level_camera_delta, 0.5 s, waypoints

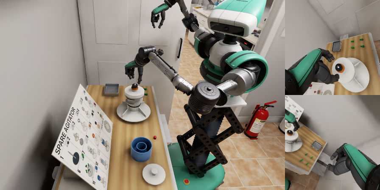R 110 287 1226, 0 100 0, -100 0 -8, 7, tips 15 31 124, 15 62 125, 6 44 75, -10 40 66, -21 39 59. L -9 499 899, 1 100 -1, 60 -1 -80, 53, tips 15 -13 124, 23 -81 125, 6 -81 125, -10 -40 66, -22 -39 60. Base. Camera 751, 3 56 83, 100 -6 0

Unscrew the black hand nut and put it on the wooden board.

R500500499500500500501t500500500i500501500m500500500r500500500l500500499 L497515505500602501499t500500500i500500500m500500499r500500499l500500500 B500500500
